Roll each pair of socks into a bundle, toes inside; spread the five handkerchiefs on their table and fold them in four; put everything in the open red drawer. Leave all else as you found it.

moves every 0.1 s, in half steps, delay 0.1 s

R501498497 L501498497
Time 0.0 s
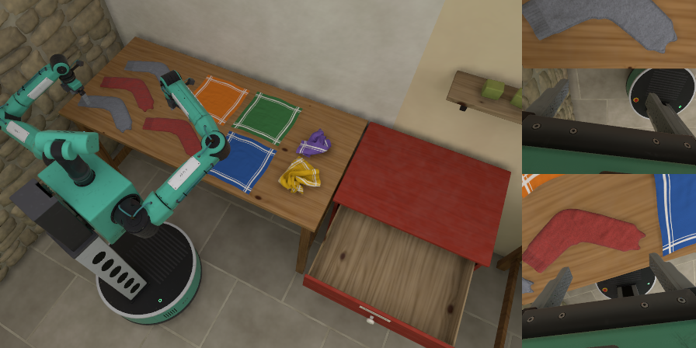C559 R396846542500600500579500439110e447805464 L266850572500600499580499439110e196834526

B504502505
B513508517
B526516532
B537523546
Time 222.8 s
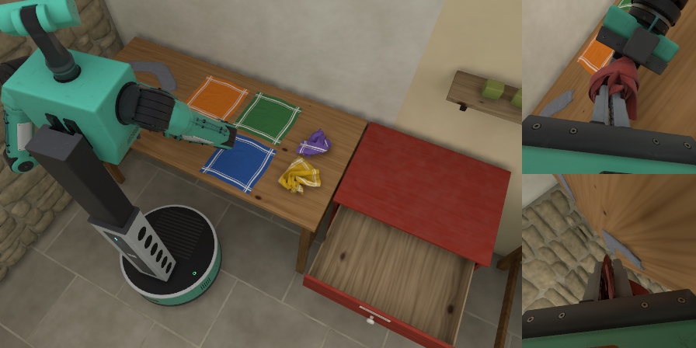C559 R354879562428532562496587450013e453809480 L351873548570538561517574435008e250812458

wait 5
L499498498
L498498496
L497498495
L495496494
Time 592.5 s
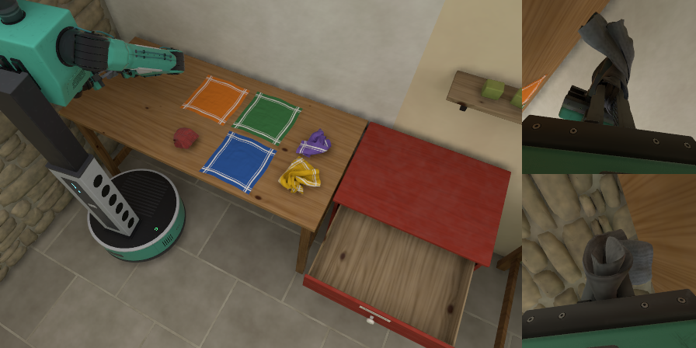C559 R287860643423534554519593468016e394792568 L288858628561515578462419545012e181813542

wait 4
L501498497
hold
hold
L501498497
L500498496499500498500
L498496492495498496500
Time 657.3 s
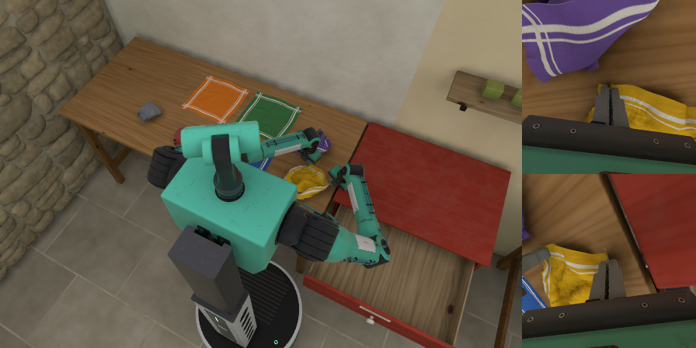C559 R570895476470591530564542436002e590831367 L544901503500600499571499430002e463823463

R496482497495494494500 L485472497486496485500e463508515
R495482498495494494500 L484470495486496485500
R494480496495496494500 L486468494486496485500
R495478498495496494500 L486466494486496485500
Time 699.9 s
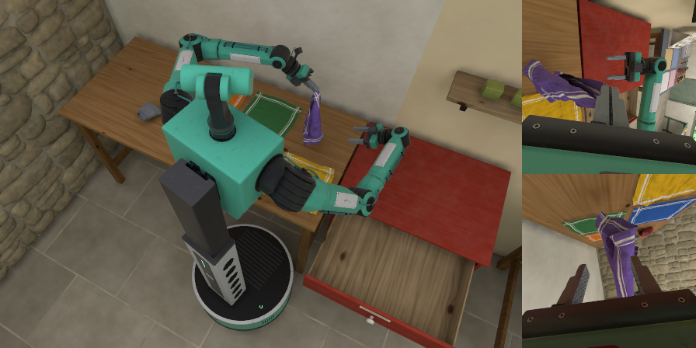C559 R592851512420542542454500411059e581824413 L550804535571568484555432452002e420770564

hold
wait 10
R495500498 L498498496506510499500
R491502500503500501500 L498498496512518501500
R487504500 L498498496513522500500
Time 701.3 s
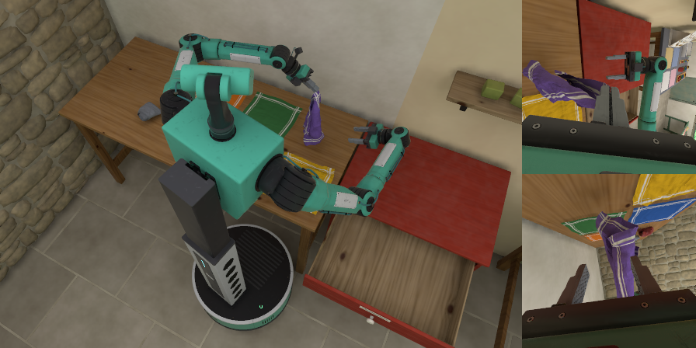C559 R591851512420542542454500411059e581824413 L550804535571569483553432449002e420770564

R488504499501500502500 L498498496513522500500
R489504501 L498498496513522500500
R489504501 L499498498514520502500
R488504499501500502500 L501498497513520500500
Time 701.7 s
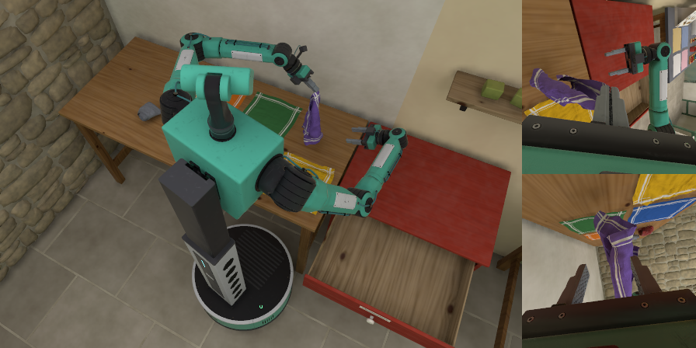C559 R590852513419541542454500411059e580825413 L550804535568570479545438436002e421769564

R488504499 L500498496513522500500
R487504500 L498498496513522500500
R487504500501500502500 L498498496513522500500
R488504499 L496498497514522502500
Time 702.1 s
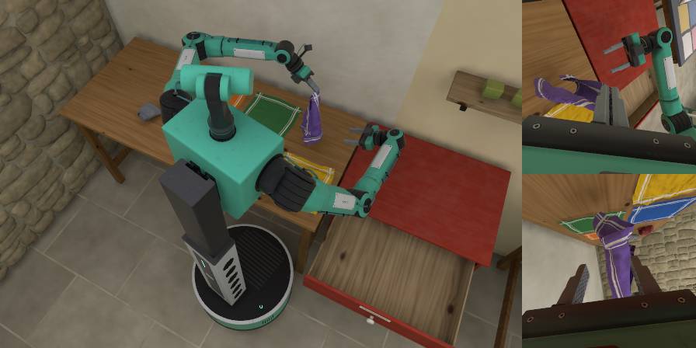C559 R587854513419540542454500411059e579827412 L550804535563573475532446422002e423768564

R489504501 L498498496514520502500e516488501
R489504501 L499498498513520500500
R488504499501500502497 L499498498513522500500
R488504499501500502497 L496498497513522500500
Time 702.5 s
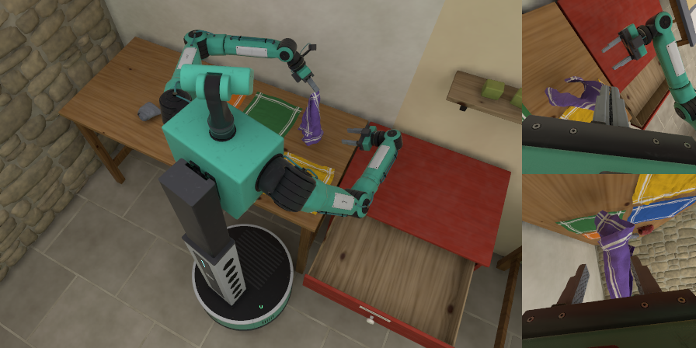C559 R585855514418539542454500411059e577827413 L550804535559576474521454414002e426766564

R488504499 L498498496513520500500
R488502499501500502500 L499498498513520500500
R488504499 L497498499514522502500
R489504501 L497498499514522502500
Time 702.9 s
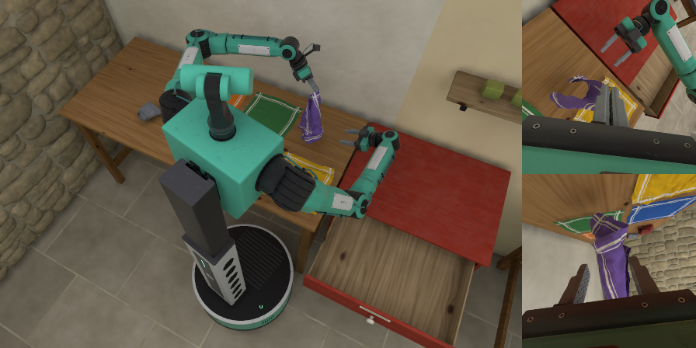C559 R583856514418538542454500411056e576829412 L550804535554579472505464407002e428765564

R489504501 L498498496513522500500
R488502499503500501500 L499498498513520500500
R488502499 L499498498513520500500
R488504499501500502500 L497500499513522500500
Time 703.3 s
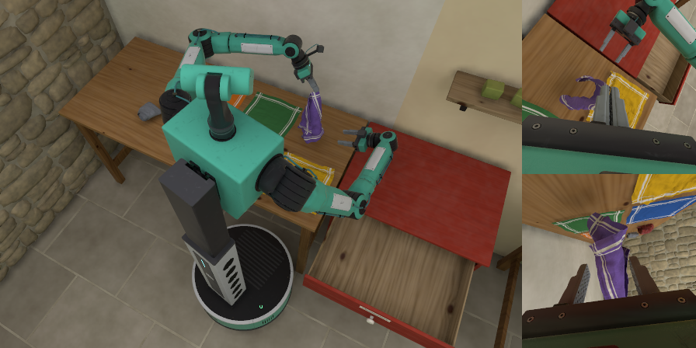C559 R581858514418537543454500411056e575830412 L550804535549582472489474404002e431764564

R488504499 L497500499513522500500e513486500
R488504499 L499498498514520502500
R488504499501500502500 L499496498514520502500
R488504499 L497498499513522500500
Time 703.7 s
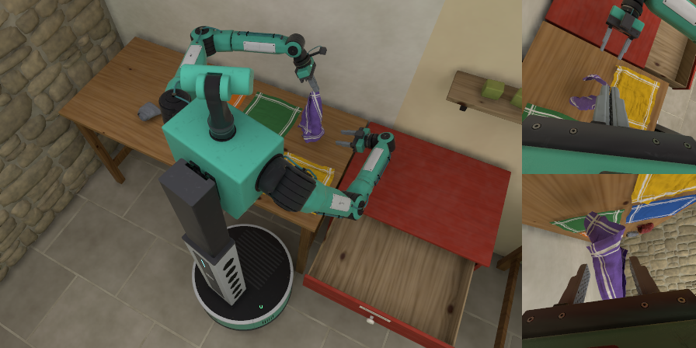C559 R578859515417536543454500411056e574831412 L550804535544586473474483405002e434762564

R489504501 L497498499513522500500
R489504501501500502500 L499498498513522500500
R488504499 L499498498513522500500
R488504499 L497498499513520500500
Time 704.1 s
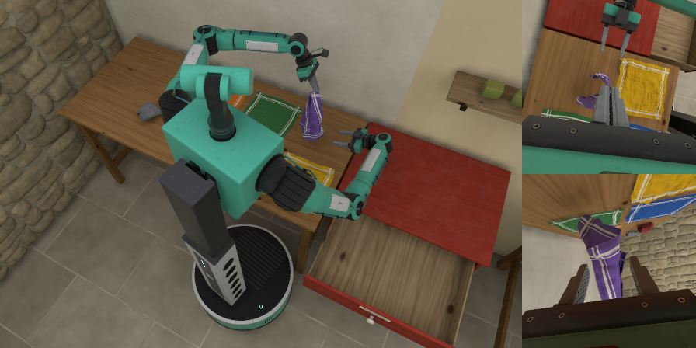C559 R576860515417535543454500411056e572832412 L550804535539588475458493409002e436760564

R489502501 L497498499513518500500
R493502499 L497498499509512500500
hold
hold
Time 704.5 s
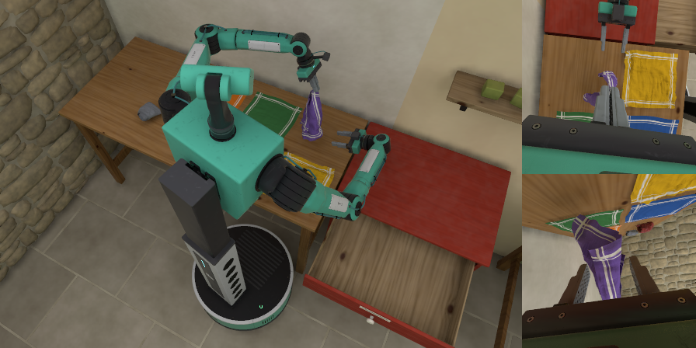C559 R575861515417535543454500411056e571832412 L550804535536591478447500415002e438759563

hold
hold
hold
hold
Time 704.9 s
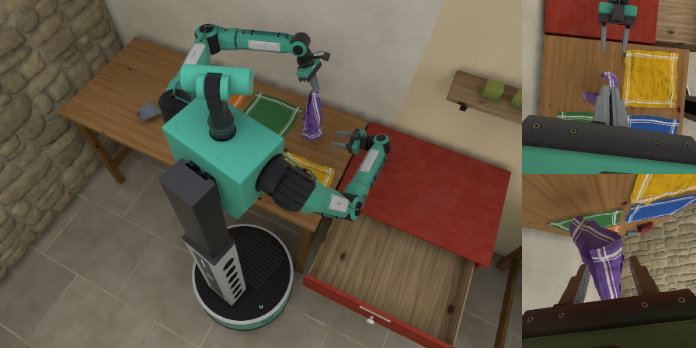C559 R575861515417535543454500411056e571832412 L550804535536591478447500415002e438759563

hold
hold
hold
hold
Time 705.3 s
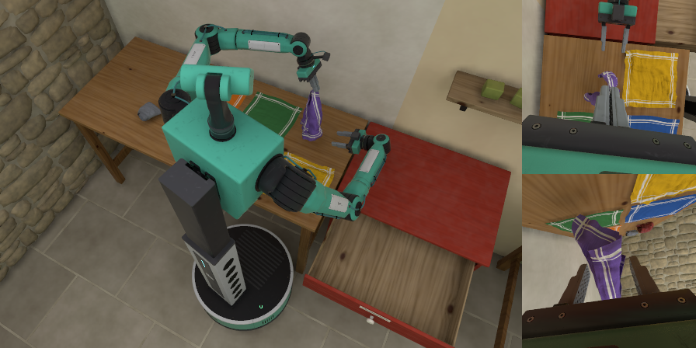C559 R575861515417535543454500411056e571832412 L550804535536591478447500415002e438759563

hold
hold
hold
hold
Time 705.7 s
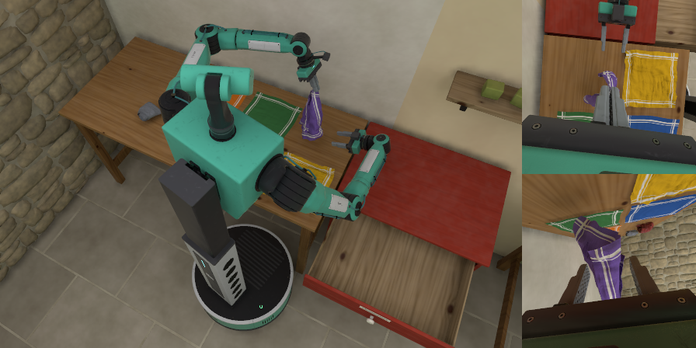C559 R575861515417535543454500411056e571832412 L550804535536591478447500415002e438759563

hold
hold
hold
hold
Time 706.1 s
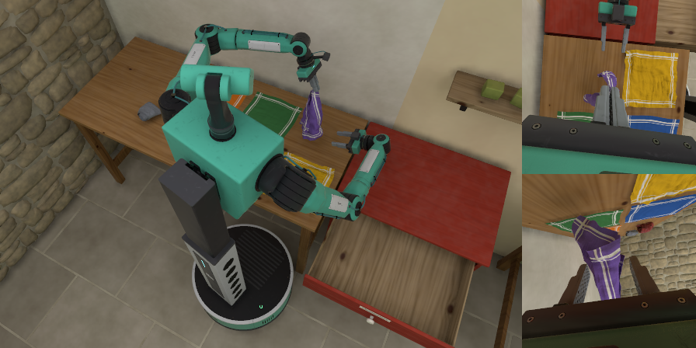C559 R575861515417535543454500411056e571832412 L550804535536591478447500415002e438759563

hold
hold
hold
hold
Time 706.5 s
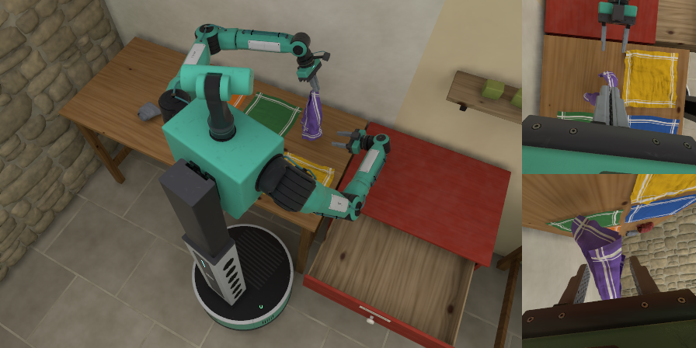C559 R575861515417535543454500411056e571832412 L550804535536591478447500415002e438759563

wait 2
L499498498501510502500
L499498498503518501500
L498498496503522501500
L498498496504522503500
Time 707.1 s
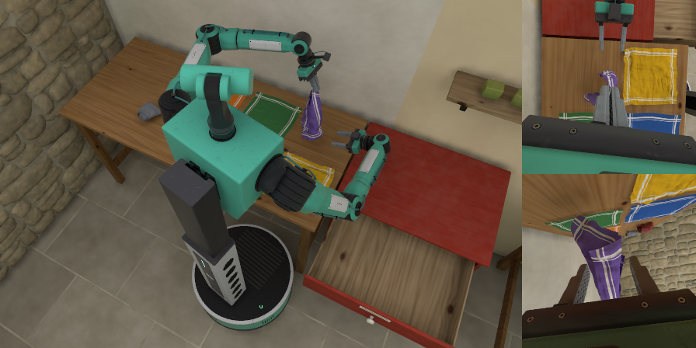C559 R575861515417535543454500411056e571832412 L550804535534591476441501419002e439759563

L499498498504520503500
L498496496504520500500
L498496496504522500500
L496498497503522501500
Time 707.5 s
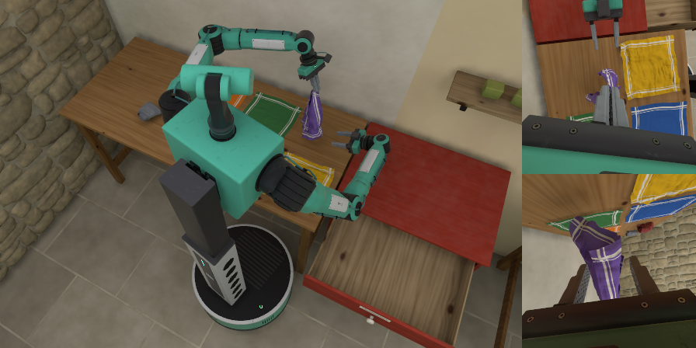C559 R575861515417535543454500411056e571832412 L550804535529592473431501428002e442759563

L497498499503522501500
L497498499504522503500
L499496498504520503500e518494495
L498496496503520501500
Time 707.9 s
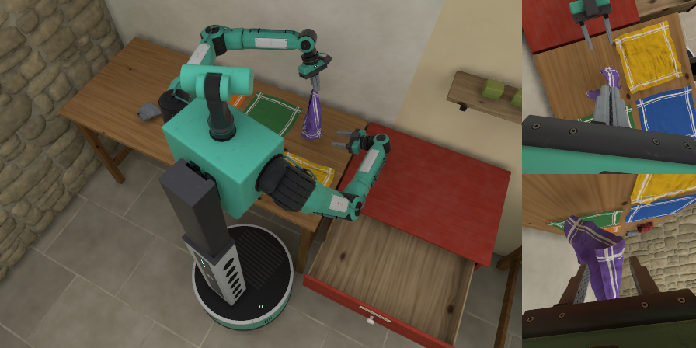C559 R575861515417535543454500411056e571832412 L550804535523593471418502442002e445759562

L499498498503522501500
L497498499503522501500
L497496499504520500500
L498496496505520502500
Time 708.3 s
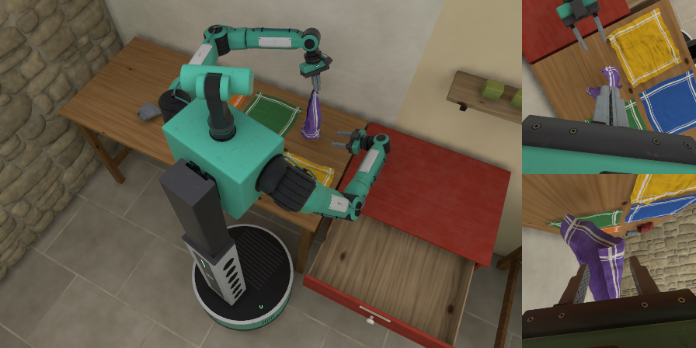C559 R575861515417535543454500411056e571832412 L550803535517594469410502456002e448759561

L498498496504522503500
L497498499503522501500
L498496501503520501500e520492494
L497496499504520503500
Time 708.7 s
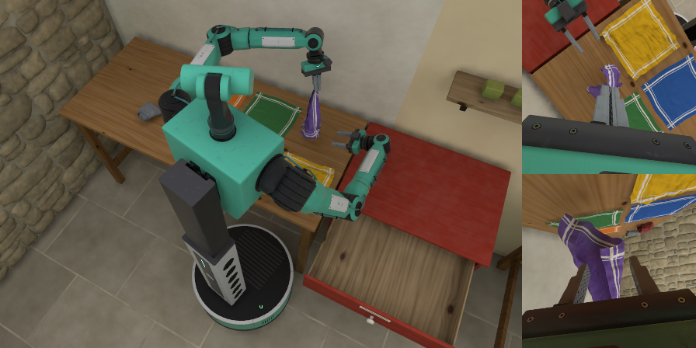C559 R575861515417535543454500411056e571832412 L550803535511595470404502471002e451758560

L497498499503522501500
L497498499504522500500
L499498498504520500500
L499496498504520503500
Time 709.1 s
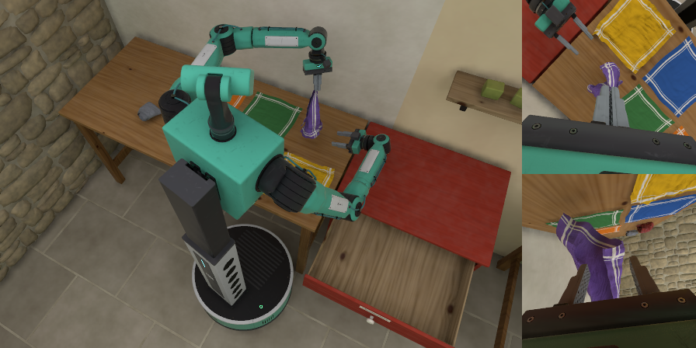C559 R575861515417535543454500411056e571833412 L550803535506595471401502487002e454757559

L497496499504522503500
L497498499503522501500
L497498499503522501500
L497496499503520501500
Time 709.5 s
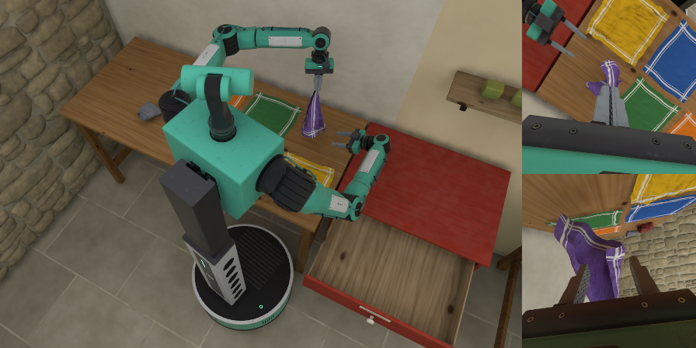C559 R575861515417535543454500411056e571833412 L550803535500596473400501503002e457756558

L497496499503512501500
hold
hold
hold
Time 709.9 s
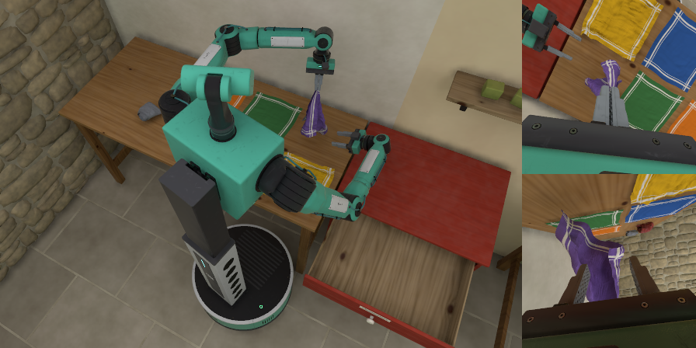C559 R575861515417535543454500411056e571833412 L550803535496597474401500513002e459755557

hold
hold
L496500500
hold
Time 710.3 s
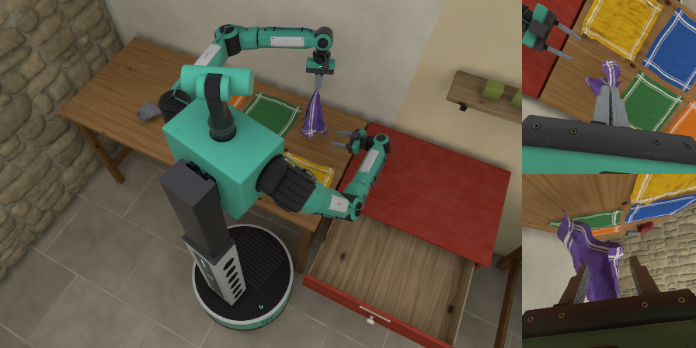C559 R575861515417535543454500411056e571833412 L550803535496597474401500512002e459755557

L497498499
hold
hold
hold
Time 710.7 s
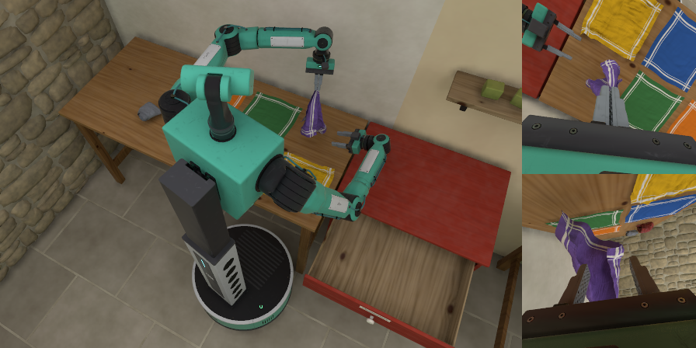C559 R575861515417535543454500411056e571833412 L550803535496597474401500512002e459756557

hold
hold
hold
hold
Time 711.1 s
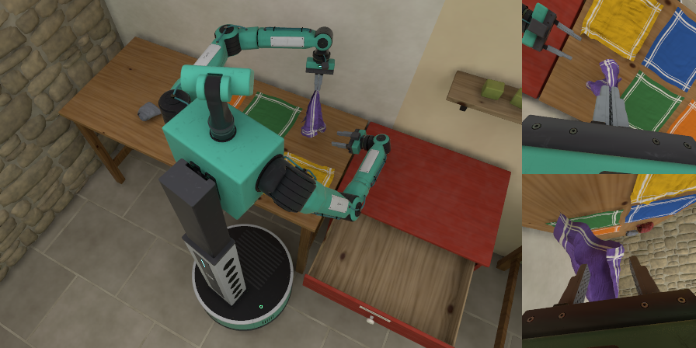C559 R575861515417535543454500411056e571833412 L550803535496597474401500512002e459756557

hold
hold
hold
hold
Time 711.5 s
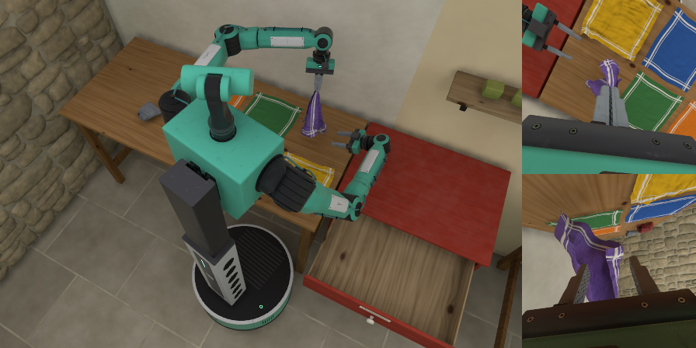C559 R575861515417535543454500411056e571833412 L550803535496597474401500512002e459756557

hold
hold
hold
hold
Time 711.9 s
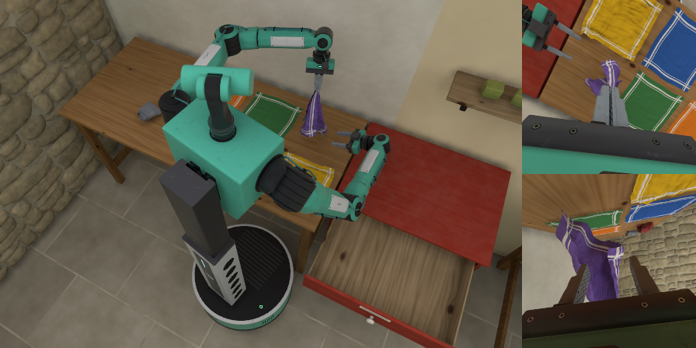C559 R575861515417535543454500411056e571833412 L550803535496597474401500512002e459756557

hold
hold
R488496504501496502497
R480494510501490502500e503484528
R477492512501488502500e504482534
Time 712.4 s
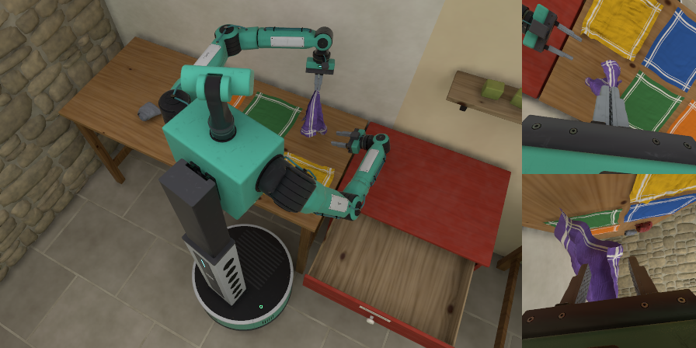C559 R573861516415534541456500410053e571833413 L550803535496597474401500512002e459756557

R477492512501490502500e501484533
R476496510500490500500e499488532
R479494511500490500500e499488534
R478494509501488502500
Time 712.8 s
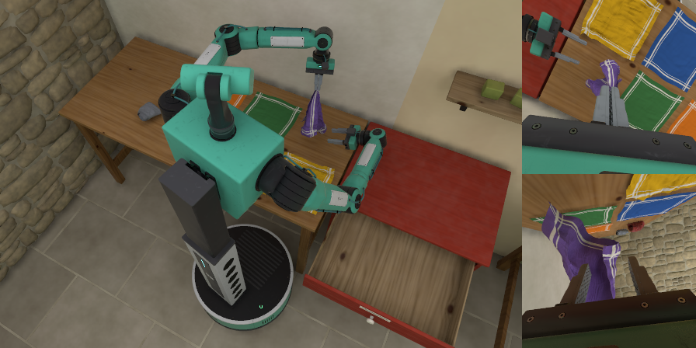C559 R569860519412533534464500407053e571830418 L550803535496597474401500512002e459755557

R478494509501488502497
R477492512501490502500
R477494512500490500500
R479494511500490500500
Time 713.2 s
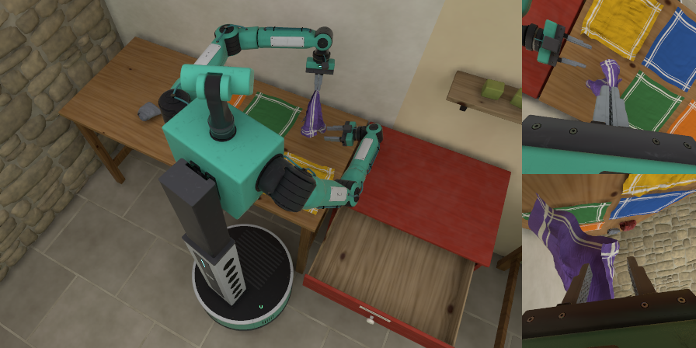C559 R564859522409531527472500404050e570828424 L550803536496597474401500512002e459755557

R480494508501490502500
R485496506
hold
hold
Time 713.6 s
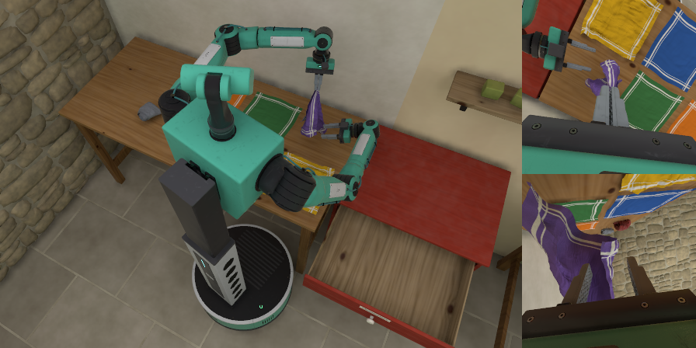C559 R561859524407530522477500403050e569826429 L550803536496597474401500512002e459755557

hold
hold
R488502499
R477508503
R471510506
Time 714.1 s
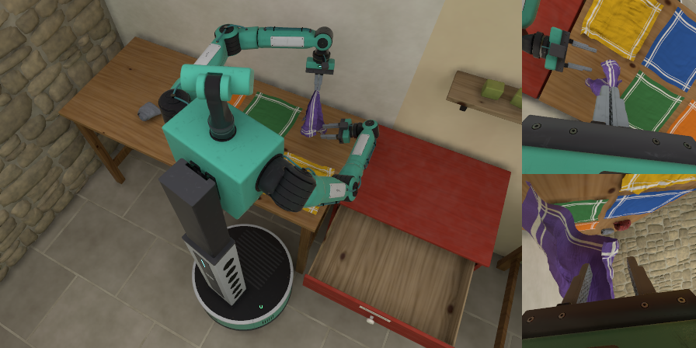C559 R559859524407531522477500403050e569827429 L550803536496597474401500512002e459755557

R472510507
R473512505
R475512504
R473510505
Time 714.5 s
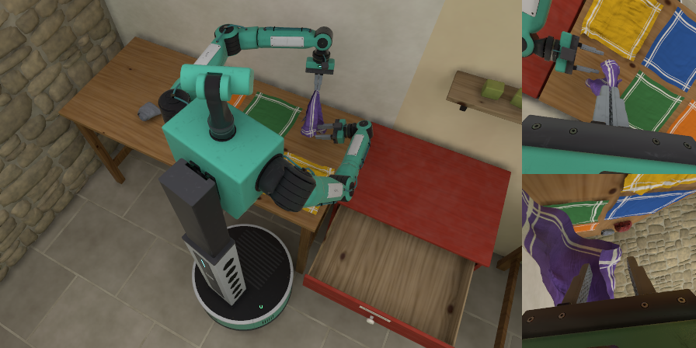C559 R554862526407530522477500403050e566828430 L550803536496597474401500512002e459755557

R473508505
R473510505
R476510506
R486504503
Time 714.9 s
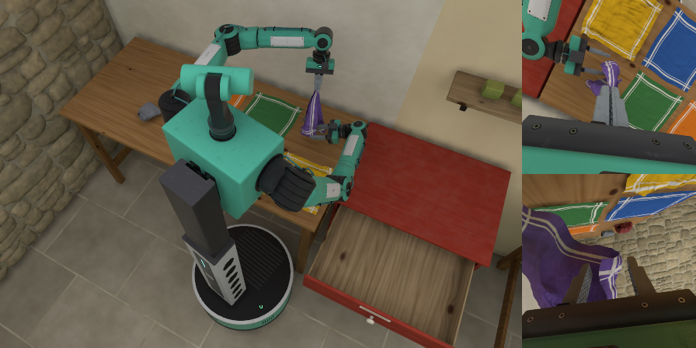C559 R548865527407531522477500403050e563830430 L550803536496597474401500512002e459755557

R495500498
hold
R499498498502500499487
hold
hold
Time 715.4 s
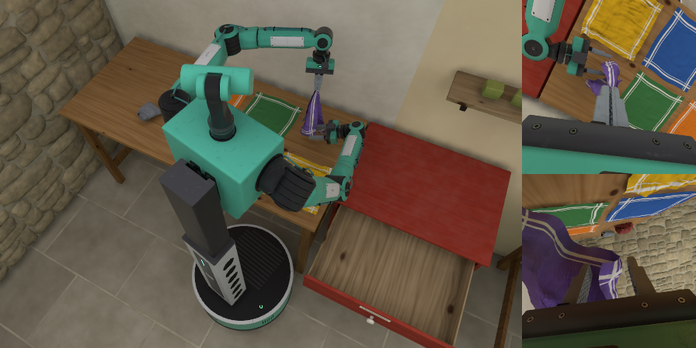C559 R547866528407531522477500403042e562830430 L550803536496597474401500512002e459755557

hold
R498498496500500500487
hold
hold
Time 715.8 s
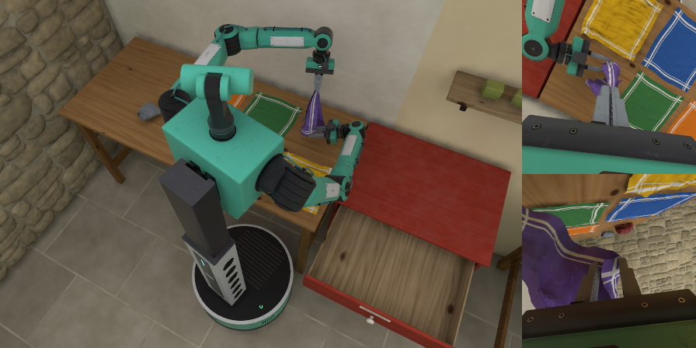C559 R547866528407531522477500403024e562830430 L550803536496597474401500512002e459755557

R499496498500500500490
R499496498500500500490
R499498498500500500497
hold
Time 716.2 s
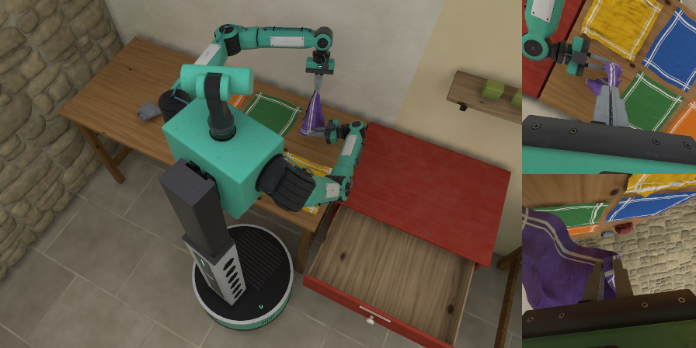C559 R547865528407531522477500403014e562830430 L550803536496597474401500512002e459755557

hold
hold
R497498499500500500494
R497498499500500500494
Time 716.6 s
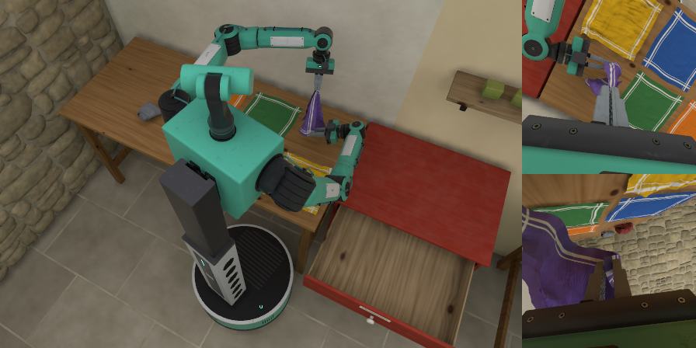C559 R547866528407531522477500403002e562830430 L550803536496597474401500512002e459755557

hold
hold
R498496496
hold
hold
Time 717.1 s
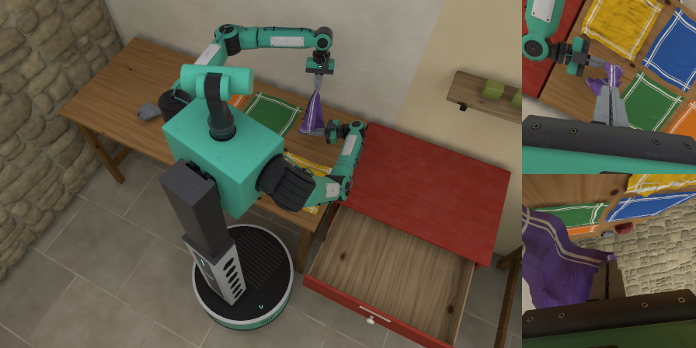C559 R547865528407531522477500403002e562830431 L550803536496597474401500512002e459755557

R499498498
hold
hold
hold
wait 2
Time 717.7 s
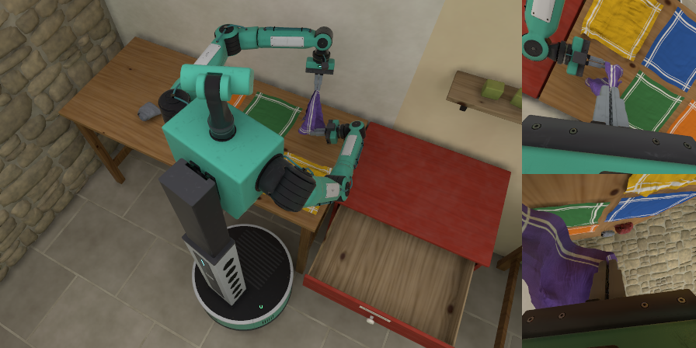C559 R547865528407531522477500403002e562830431 L550803536496597474401500512002e459755557

hold
hold
hold
hold
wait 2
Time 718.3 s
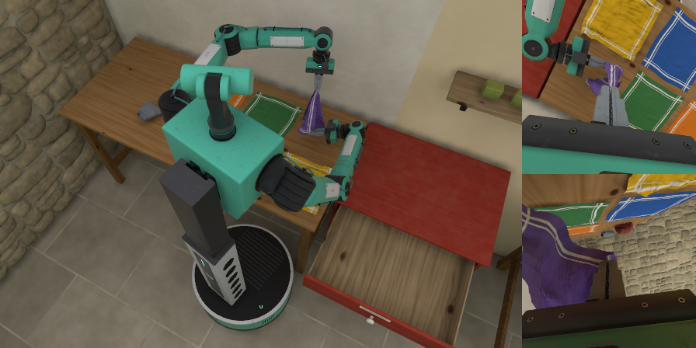C559 R547865528407531522477500403002e562830431 L550803536496597474401500512002e459755557

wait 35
R514492497499504494500 L492500506496490497500
R529486496500508487500 L485502514495482494500
R536482495500510482500 L480502519492478493500e458510515
R535480498498510483500 L482502518492478493500
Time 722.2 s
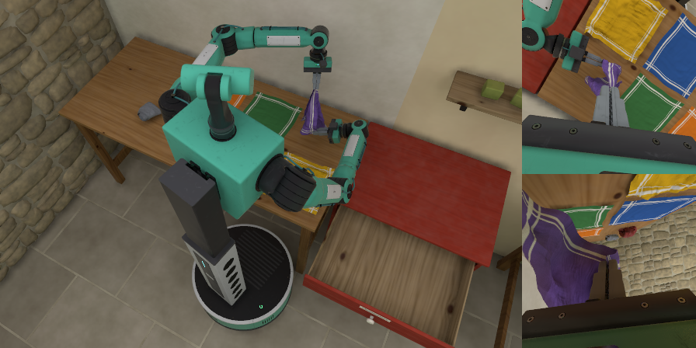C559 R552864527411537525473502404002e564830428 L548803538502596471400503503002e455757559

R537480497499510485500 L484504517492478493500
R536480500499510485500 L486504516492478493500
R536480500499510485500 L487504518492478493500
R534478501501510484500 L487504518492478493500
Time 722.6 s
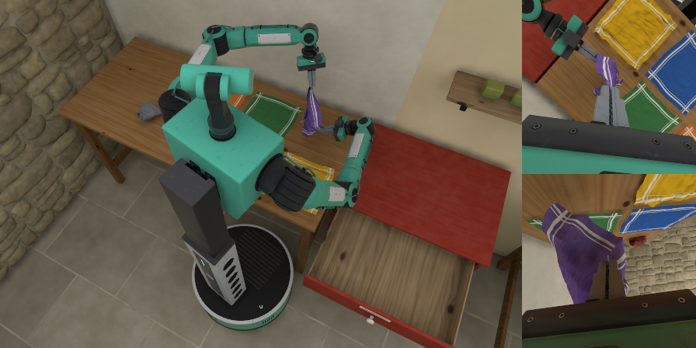C559 R559860527417546531467504406002e568830424 L545804542511594467401507488002e446759562

R533480499499510485500 L487506518492478493500
R530480501499508485500 L489506517494478492500
R530478502501510484500 L490506516494478492500
R530478502499510485500 L491504518492478493500
